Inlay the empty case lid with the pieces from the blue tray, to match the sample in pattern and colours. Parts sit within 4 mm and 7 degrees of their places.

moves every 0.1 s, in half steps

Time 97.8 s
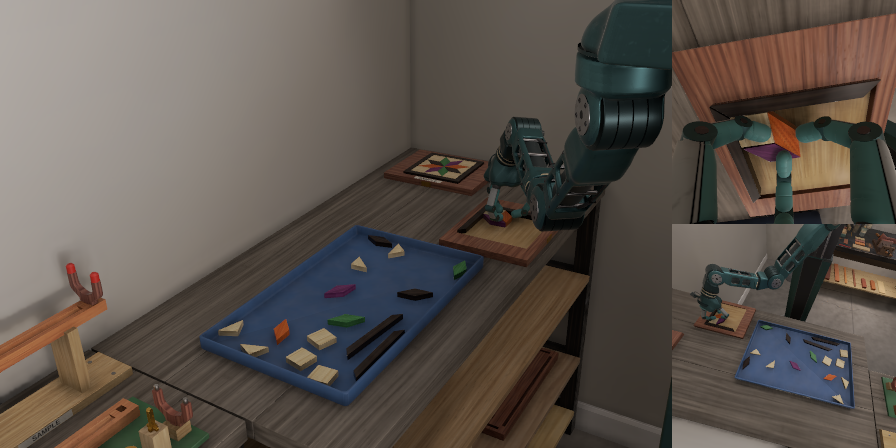C526 R591696649502600498530497405031t500475636i520512636m480511636e598653569

Rt500497500i503502500m497502500
Ri502501500
hold
hold
R499498498
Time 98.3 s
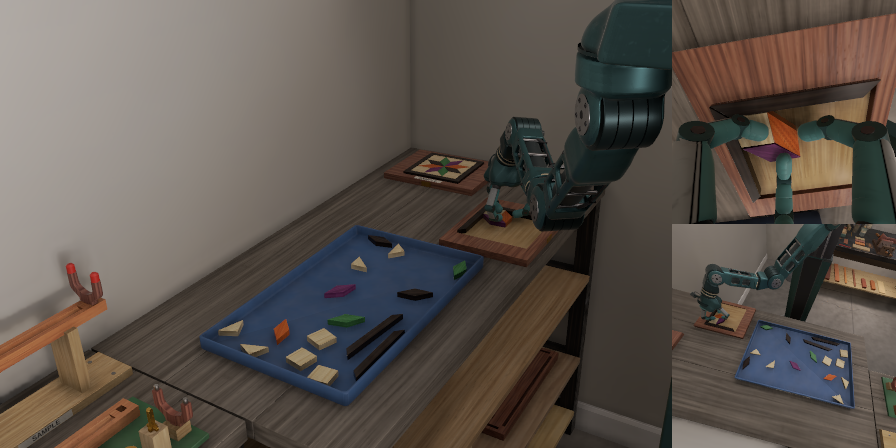C526 R591696649502600498530497405037t500472636i523513636m477513636e598653569

R499494498
R500488500t500501500
R500480500i501500500m499500500
R500474500
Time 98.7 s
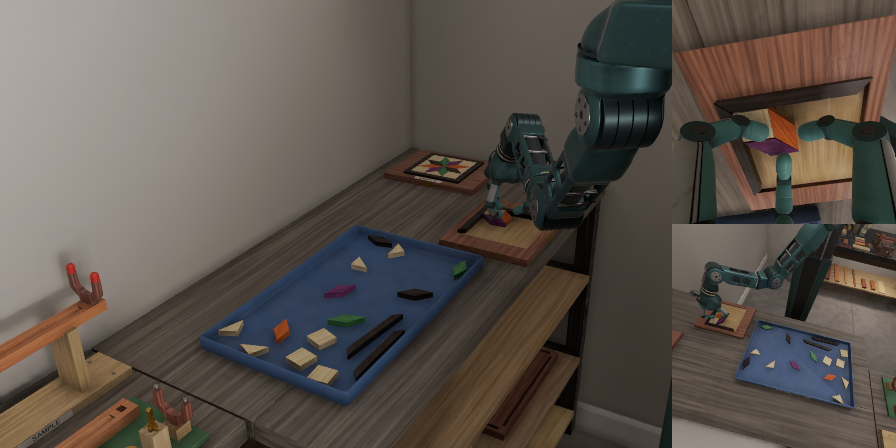C526 R591693648502600498530497405037t500473636i523513636m477513636e598652569

R500472500t500500501
R500478500
hold
R500498500
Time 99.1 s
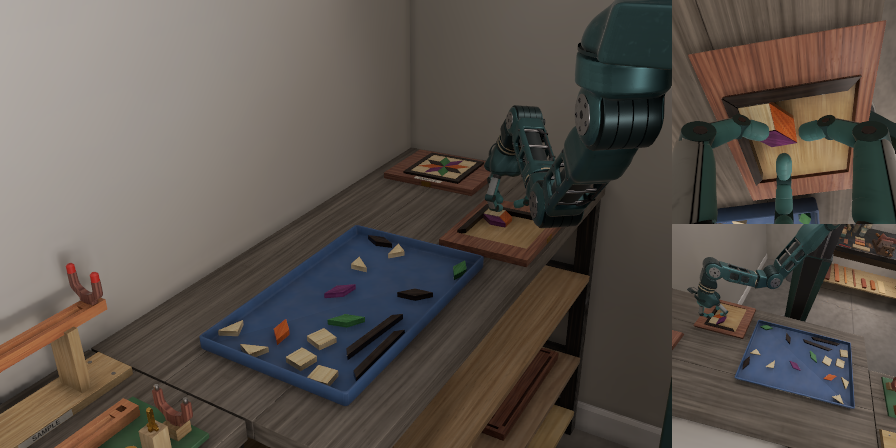C526 R591689648502600498530497405038t500473637i523513636m477514636e598652570

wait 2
Rt500503502i500500502m500500502
Rt500516507i497498511m503498511
Rt500535509i494496521m506496520
Rt500549501i493496521m507496521
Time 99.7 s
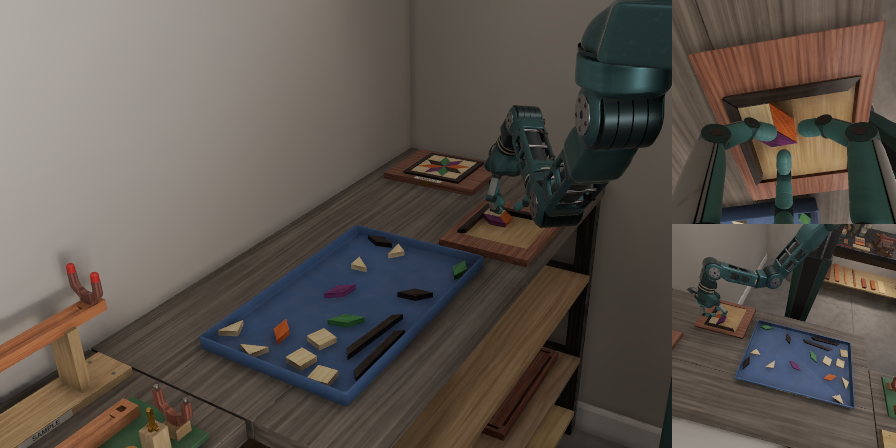C526 R591689648502600498530497405027t500488645i523513648m477513648e598651570

Rt500545492
Rt500528490i494497504m506497505
Rt500514492
Rt500504497i496498499m504498499
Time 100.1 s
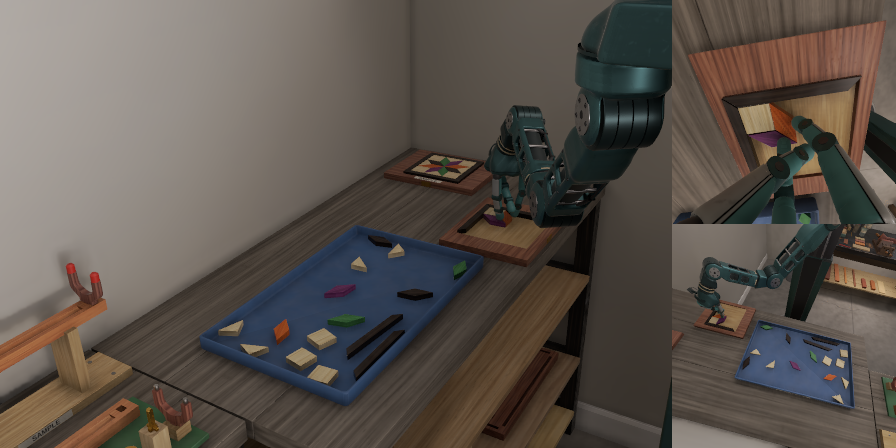C526 R591689648502600498530497405031t500531639i518510661m482510662e598651570

Rt500494504i490494490m507496491
Rt500478514i495497476m504497475
Rt500470516i502501459m498501459
Rt500478510i510506461m493504464
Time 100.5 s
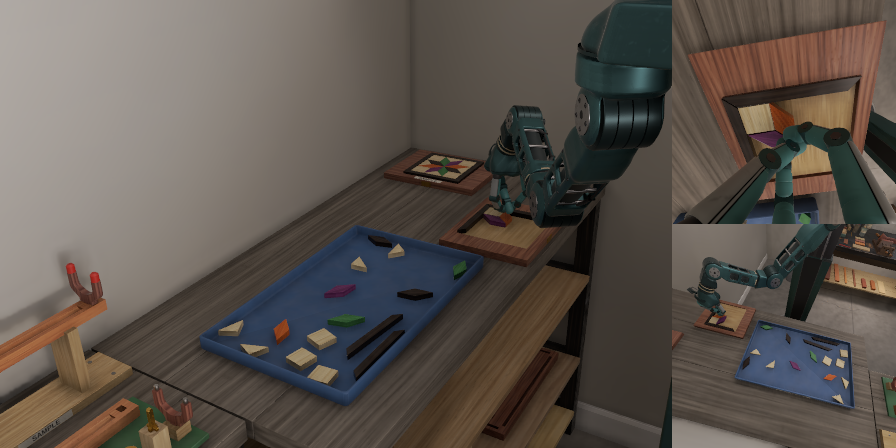C526 R591689648502600498530497405014t500523643i509505640m490506640e598651570

Rt500481509i507504476
Rt500486507i502501486m501499484
Rt500493502i502501496m498501494
Rm498501497
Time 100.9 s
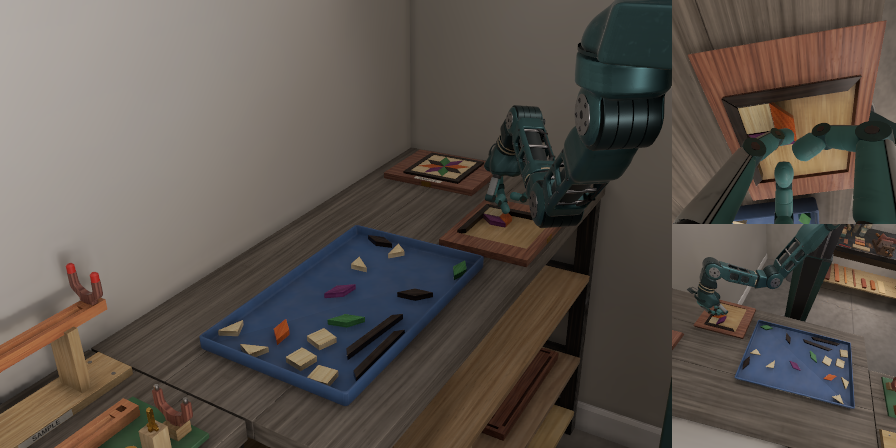C526 R591689648502600498530497405011t500504651i517510614m485509613e598651570

R492498500502498501500
R478494502507494502500
R459492503513490501500t500499500
R440490500519484501500
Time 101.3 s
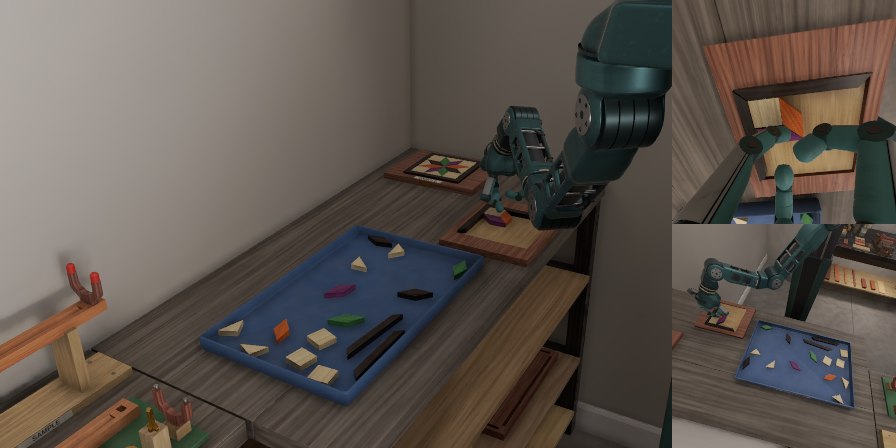C526 R587688649501600503534502406010t500500652i517510613m483510613e596653569

R421490491524480504500
R403490481529474506500
R389492469529470508500
R383494454529470508500
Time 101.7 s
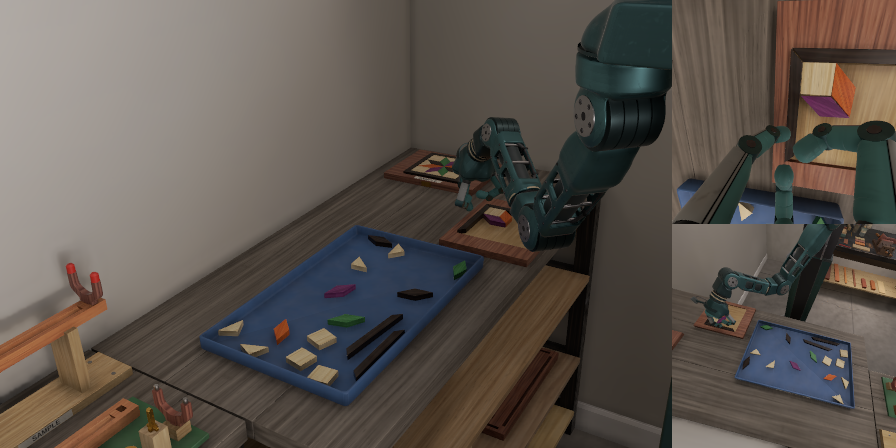C526 R567686646495597522550521416010t500500652i517510613m483510613e591660559

R386496441529470508500
R391500429527468509500
R403504421522470511500
R419508419517474510500
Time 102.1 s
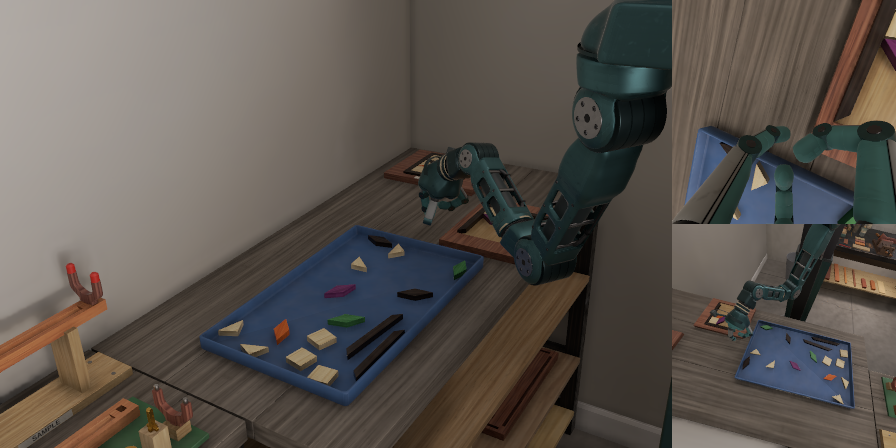C526 R543685632483591538565540435010t500500652i517510613m483510613e587668543

R438510426513478509500
R454514438508482506500
R468514453505488505500
R480514466503492503500
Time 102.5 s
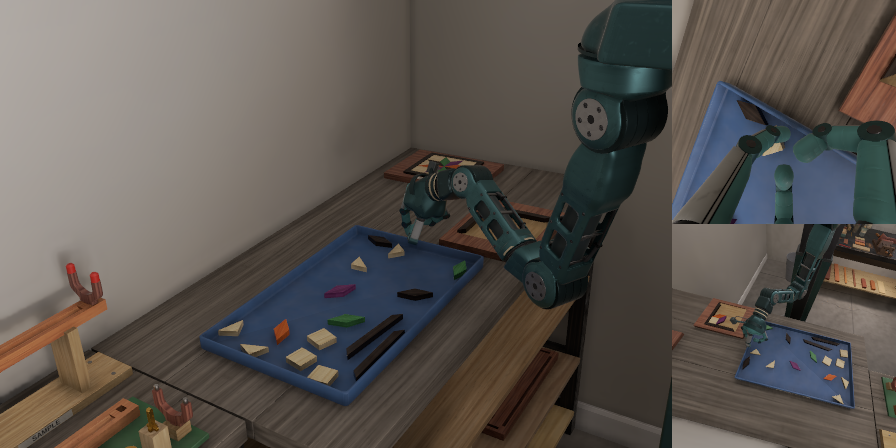C526 R533687620474587542570547446010t500500652i517510613m483510613e589672532

R491508482
R498504492498498501500
hold
hold
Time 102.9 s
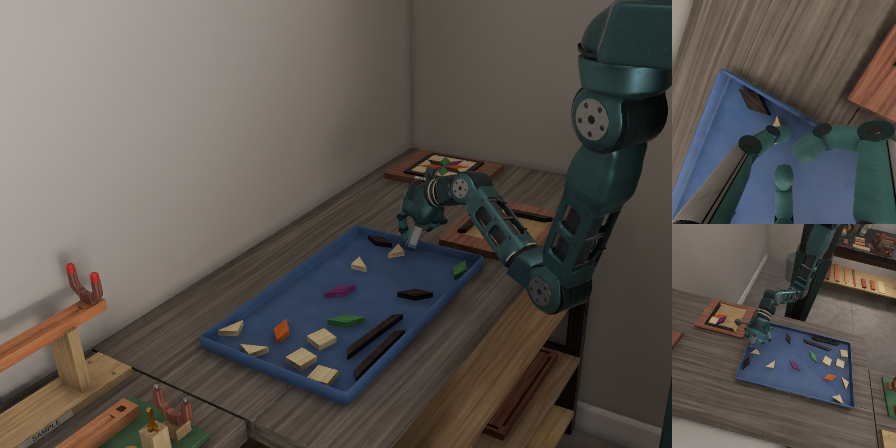C526 R531689616472587541571548449010t500500652i517510613m483510613e590672530

hold
hold
R500512500
R499524502
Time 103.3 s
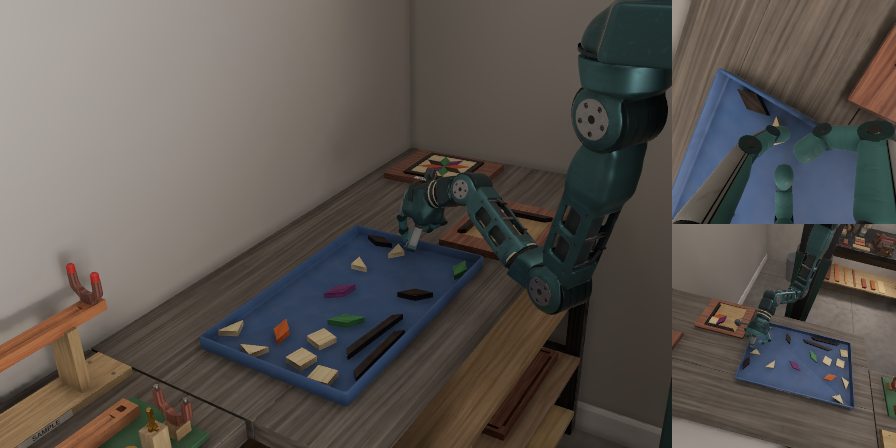C526 R531691616472587541571548448010t500500652i517510613m483510613e590672530

R500530500
R500528500
R500520500
R500510500
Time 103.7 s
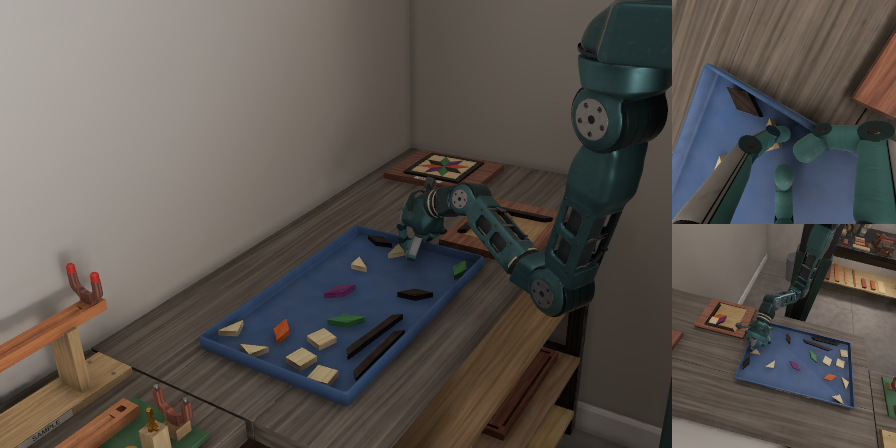C526 R531695616472587541571548448010t500500652i517510613m483510613e591672528

R494504493
R490502488
R488500487
R490500488
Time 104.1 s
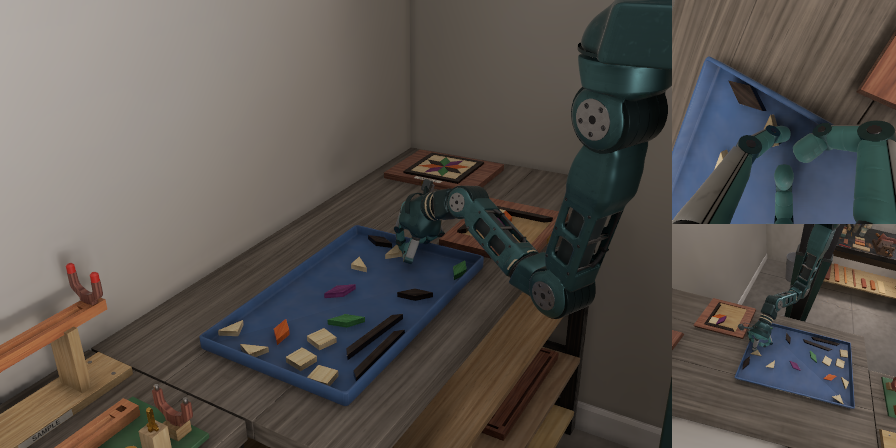C526 R529696614472587541571548448010t500500652i517510613m483510613e591673527

R495500495
R498500499
hold
hold
hold
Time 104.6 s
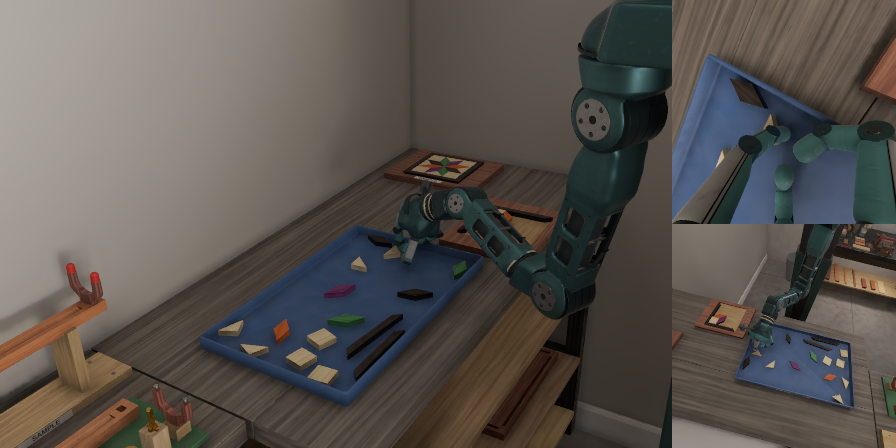C526 R529696614472587541571548448010t500500652i517510613m483510613e591673527

R501498502
R501494502
R502480501
R502468501
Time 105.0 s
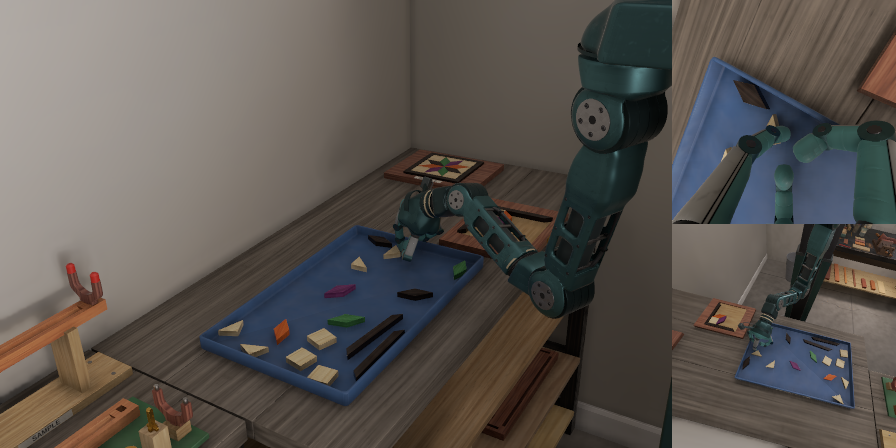C526 R529693614472587541571548448010t500500652i517510613m483510613e591673528

R500462500
R500464500
R500476500
hold
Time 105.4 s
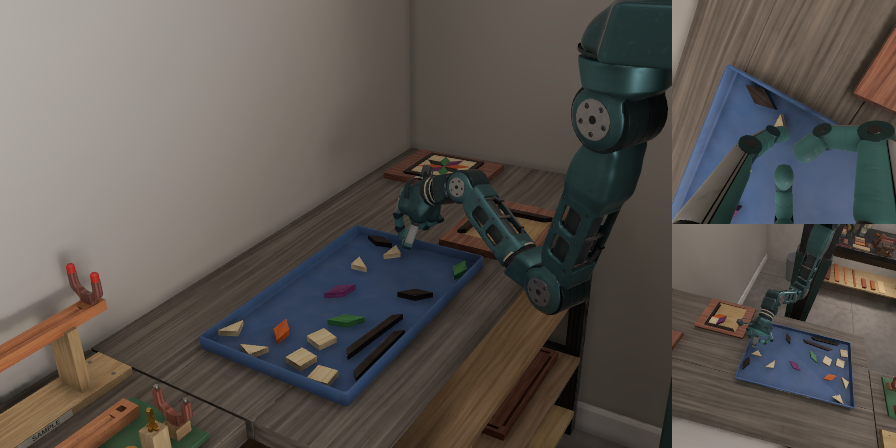C526 R529687614472587541571548448010t500500652i517510613m483510613e589672530

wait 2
Rt500493501
Rt500488503
Rt500488503
Rt500488502
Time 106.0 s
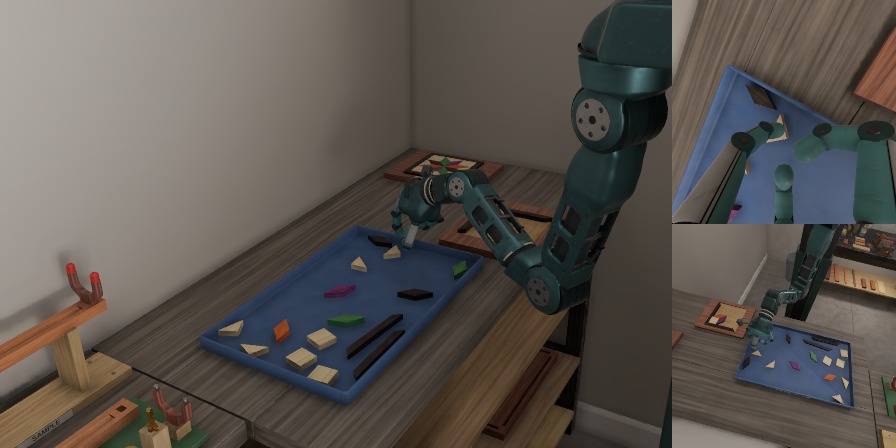C526 R529687614472587541571548448017t500490655i517510613m483510613e589672530

Rt500475507
Rt500470507
Rt500471505
Rt500478500
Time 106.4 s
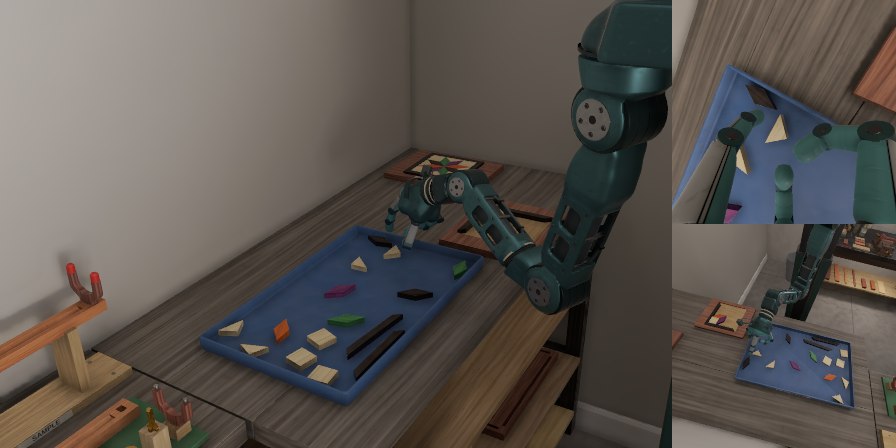C526 R529687614472587541571548448037t500459662i517510613m483510613e589672530

Rt500482498
Rt500483497
Rt500482496
Rt500482495
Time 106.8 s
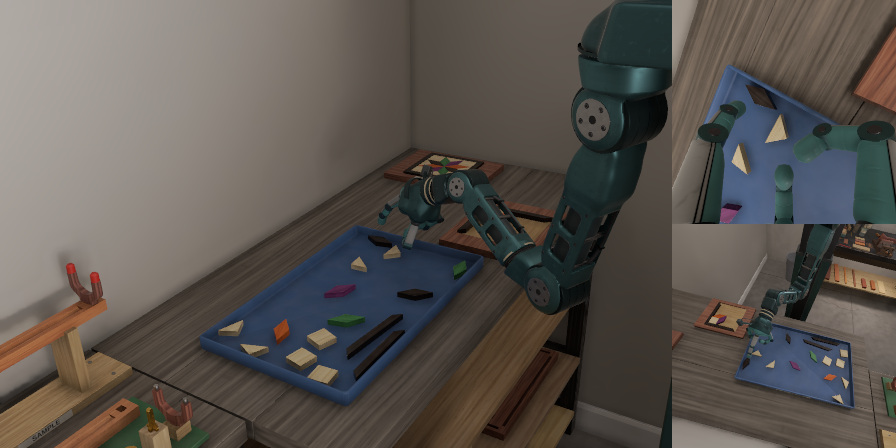C526 R529687614472587541571548448052t500436659i517510613m483510613e589672530

Rt500482494
R511494501499500498500t500485495
R523488502499500496500
R542484501496498493500
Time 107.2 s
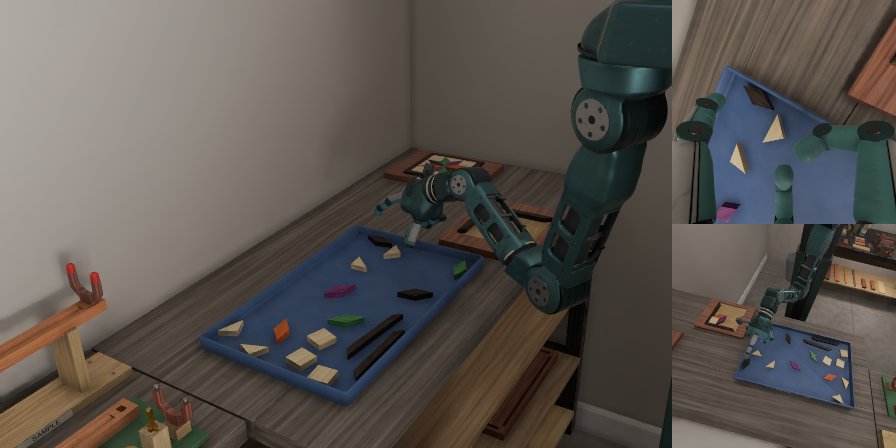C526 R531686614473587541572546448065t500417653i517510613m483510613e590672530

R558484498491496490500
R574486492488494487500
R586492482485490483500
R598498471482488480500
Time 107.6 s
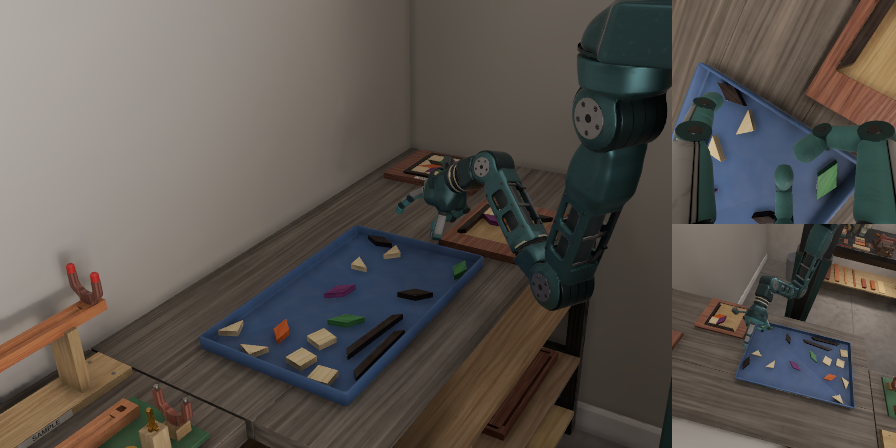C526 R544683613478591534577538448066t500415653i517510613m483510613e592672532

R605502460479486477500
R604508448477482477500
R596514442476482480500
R584516443476482482500
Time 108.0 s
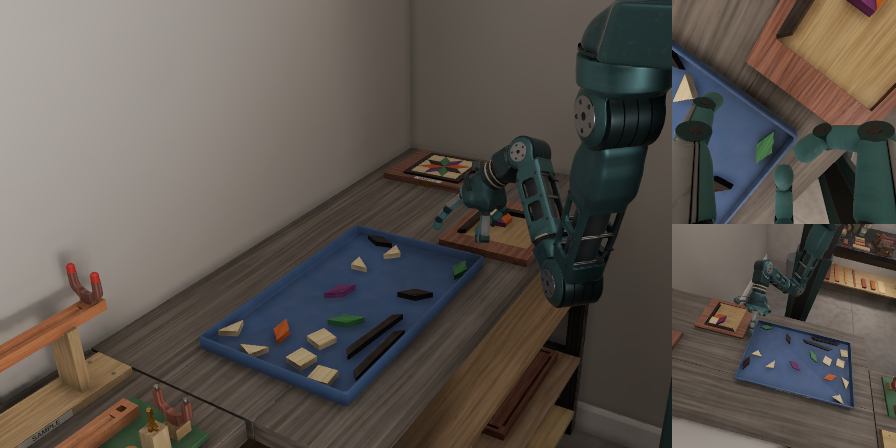C526 R568685601491598517588516455066t500415653i517510613m483510613e597672533

R570516445479484485500
R553514452482488488500
R541512460485490492500
R527510472488492493500
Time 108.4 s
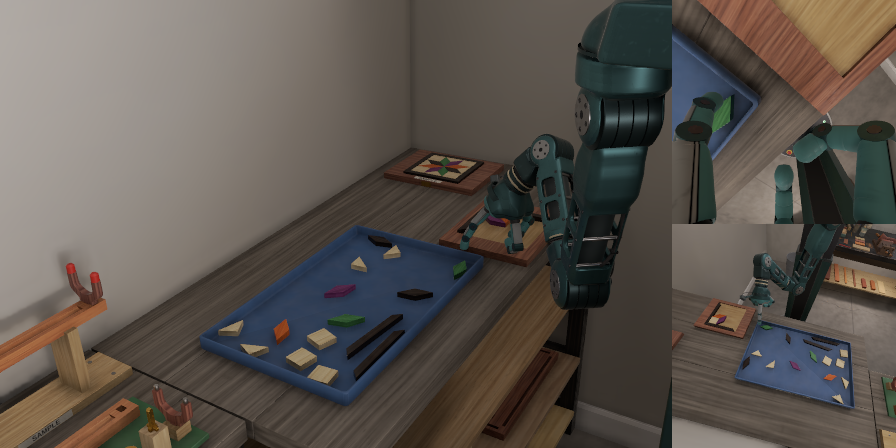C526 R580688591498600504593503463066t500415653i517510613m483510613e600673531

R517508481493496496500
R507504490495498497500
hold
R500500500
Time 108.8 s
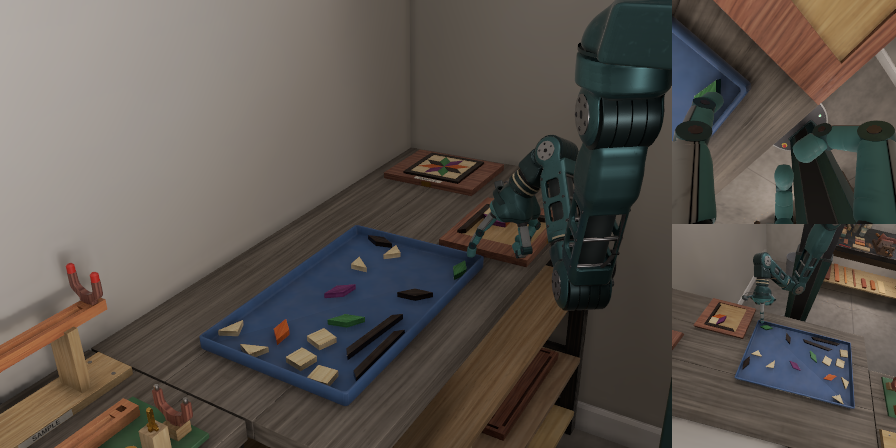C526 R583689588500600500594500465066t500415653i517510613m483510613e600673530

hold
hold
R501512502
R499524502
R498530501
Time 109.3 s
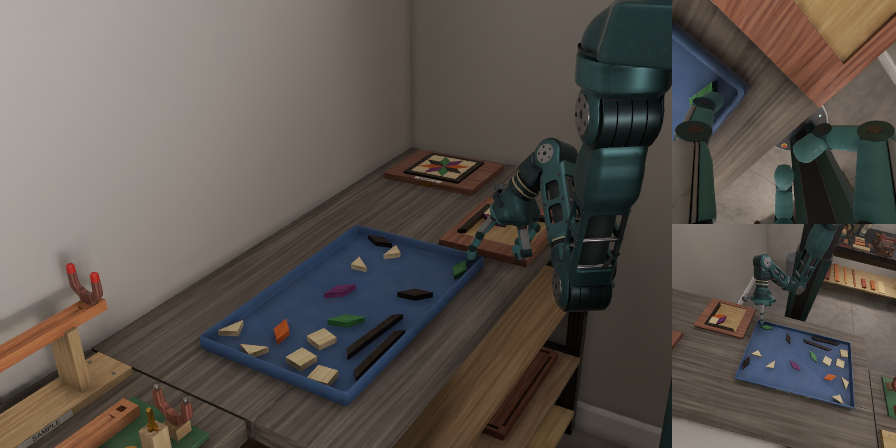C526 R583691588500600500594500465066t500415653i517510613m483510613e600673529

R498526501
R500520500
R499510498
R494504493
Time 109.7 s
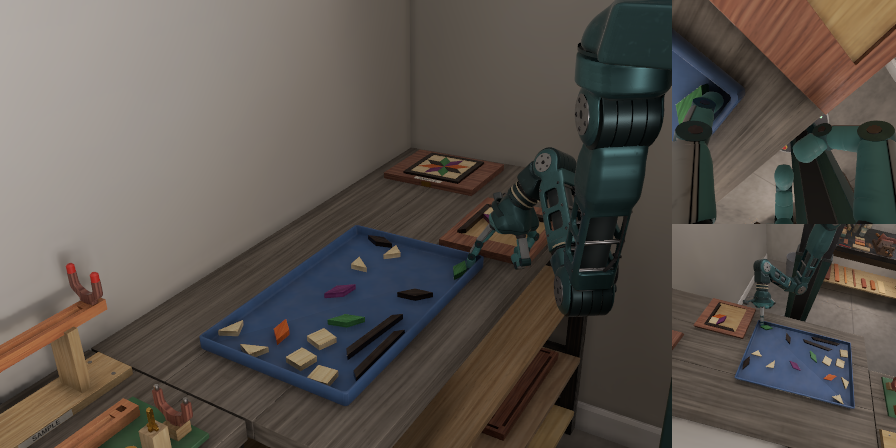C526 R583696588500600499594500465066t500415653i517510613m483510613e600673526

R486500485
R479500477
R474500472
R473500470
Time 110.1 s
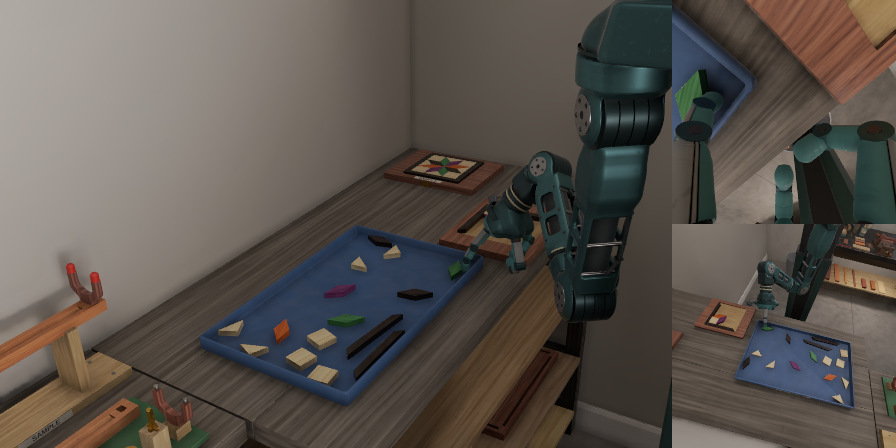C526 R579696585500600500594500465066t500415653i517510613m483510613e599674523

R476500473
R482500480
R486500485
hold
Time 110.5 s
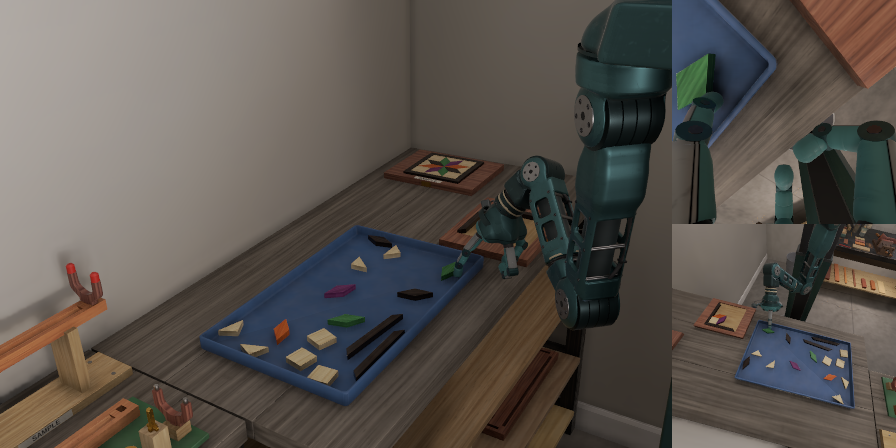C526 R574696579500600500594500465066t500415653i517510613m483510613e599674519

hold
hold
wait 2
R501498502
R502494501
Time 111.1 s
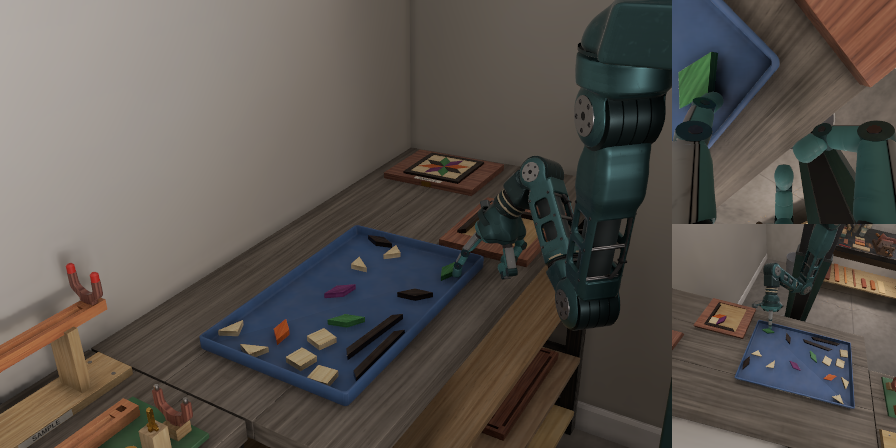C526 R574696579500600500594500465066t500415653i517510613m483510613e599674519

R502482501
R497470503
R479466512502498501500
R457468524505494503500
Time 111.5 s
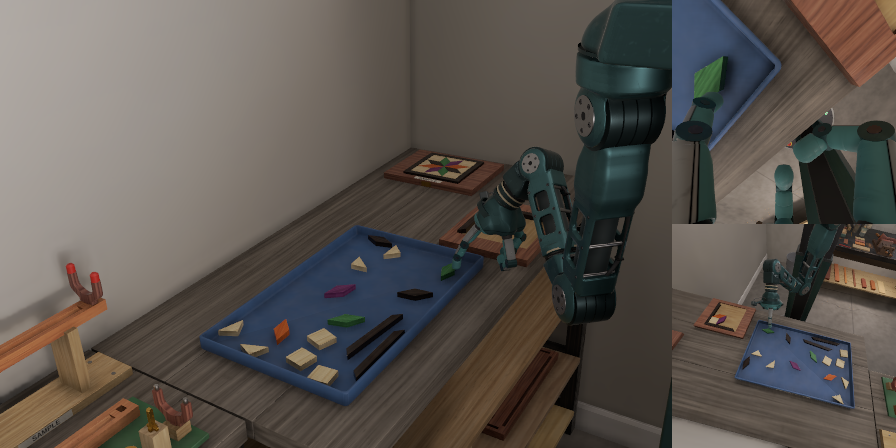C526 R573690580500600501594501465066t500415653i517510613m483510613e598674523

R430476532505490503500
R406486535503488503500
R387492527503486503500
R376492518501484504500
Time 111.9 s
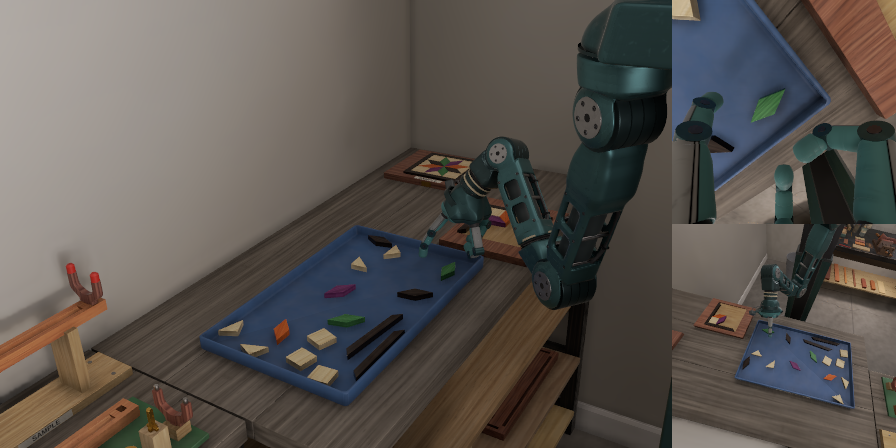C526 R554687587498600503596503473066t500415653i517510613m483510613e592671533

R373492505501484504500
R371494492501484504500
R371498478501484504500
R374498467499484504500
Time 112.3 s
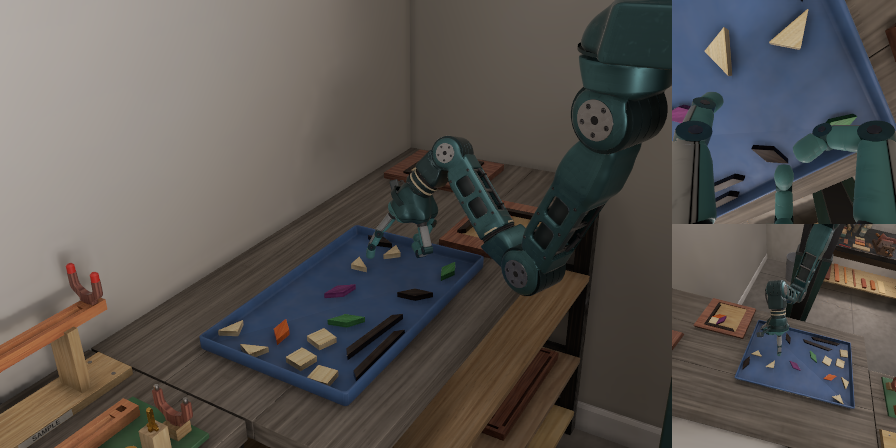C526 R530686587496600503599504484066t500415653i517510613m483510613e579667539

R378500457499484502500
R382500448499484502500
R387502438498484501500
R393502428500486500500
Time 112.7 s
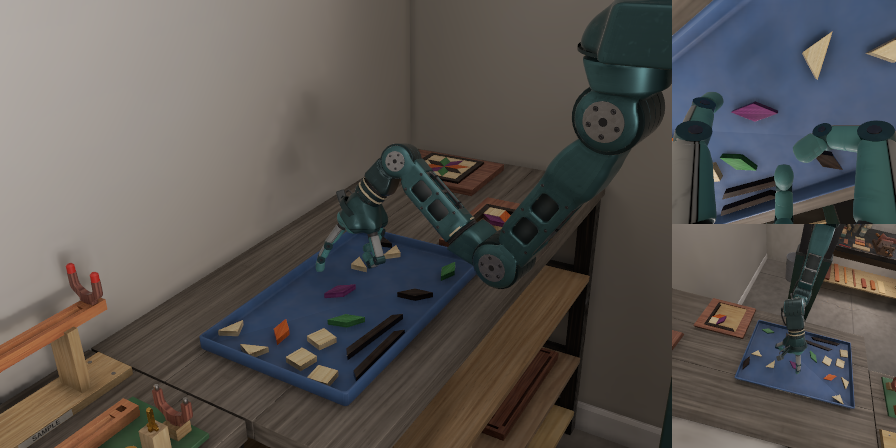C526 R504686577495600501600505495066t500415653i517510613m483510613e566663539

R399502420500484500500
R403504413500484500500
R412506408500484500500
R419506404499484498500
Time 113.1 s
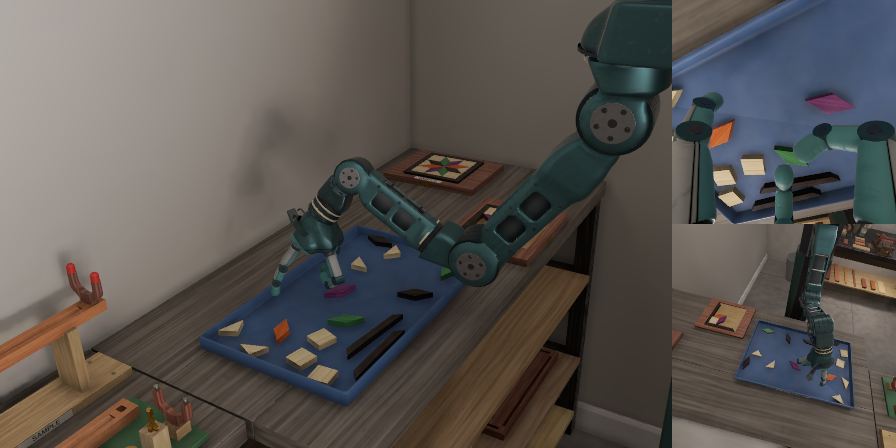C526 R483686560497600501600503507066t500415653i517510613m483510613e554658533

R432506407499486498500
R445504414499488498500
R459506426499490498500
R471506440500492500500
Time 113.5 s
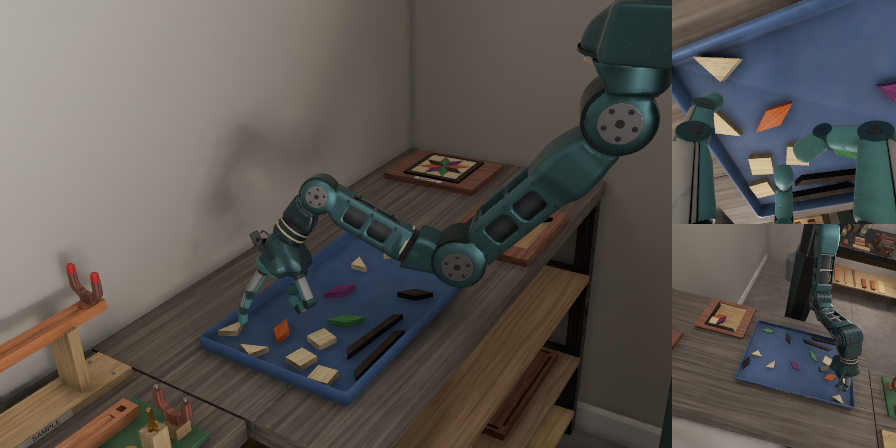C526 R469688541499600500599501517066t500415653i517510613m483510613e546654526

R480506458500494500500
R488506472499496498500
hold
R499502496
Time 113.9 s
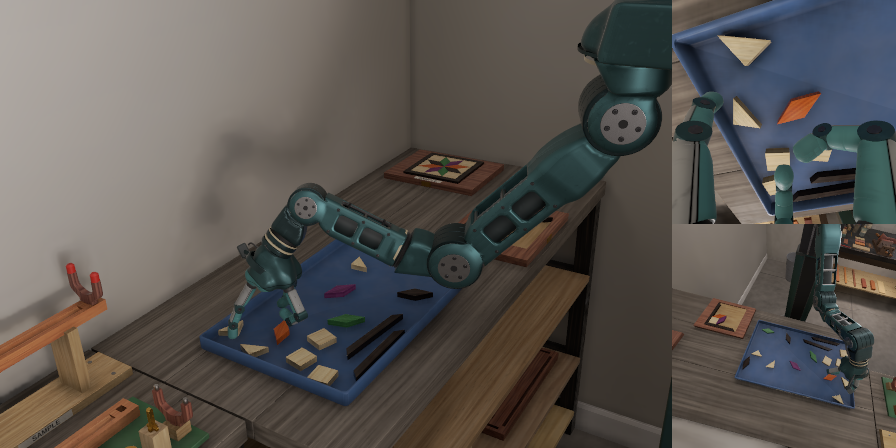C526 R465689533501600500598499521066t500415653i517510613m483510613e544652523

hold
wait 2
R502510501
R502522501
R502528499
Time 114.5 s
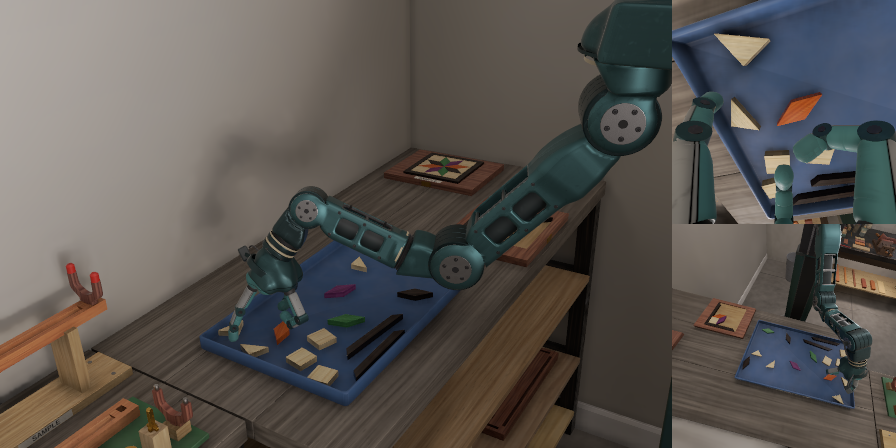C526 R466691532500600500598500520066t500415653i517510613m483510613e545653523

R500526500
R500520500
R500512500
R508504498
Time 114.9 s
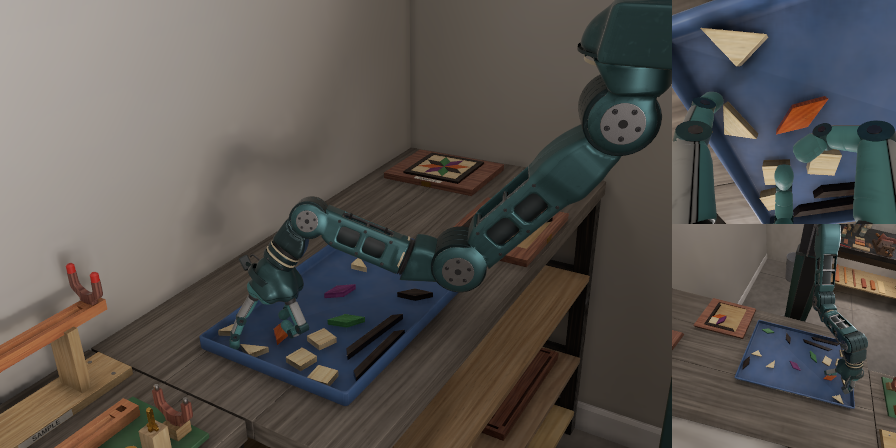C526 R466695532500600500598500520066t500415653i517510613m483510613e545654523

R517500493
R525500491
R530500488
R534500486
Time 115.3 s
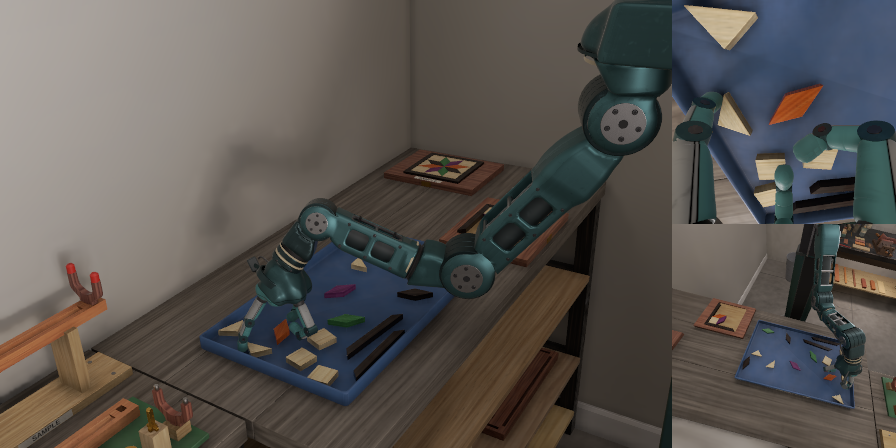C526 R469696531500600500598500520066t500415653i517510613m483510613e549657522

R537500485500498500500
R536500488
R528500490
R521500492
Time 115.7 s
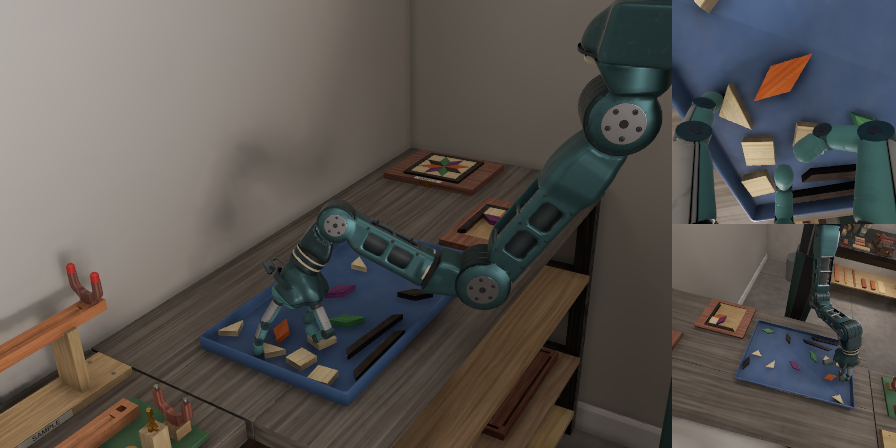C526 R477696528500600500598500521066t500415653i517510613m483510613e555661520

R513500494
R506500498
hold
hold
R500500500
